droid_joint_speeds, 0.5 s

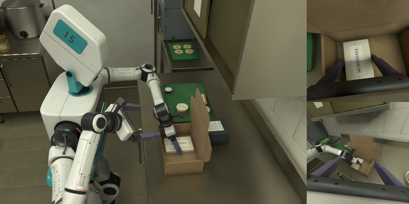R joints 76 76 -21 139 -71 73 47, 356 -155 1234, 60 61 -52, 54 -78 -31, 128. L joints 82 24 -93 103 -120 84 88, 506 74 871, 35 4 -93, 13 -99 0, 110. Torso joints 359. Base. Camera 399 -917 1916, -2 79 -61, 100 2 0

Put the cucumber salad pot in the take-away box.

[0.00, 0.00, 0.00, 0.00, 0.00, 0.00, 0.00, 0.00, 0.05, 0.01, 0.05, 0.06, 0.06, 0.07, 0.01, 0.14, 0.000, 0.000, 0.000, 0.000]
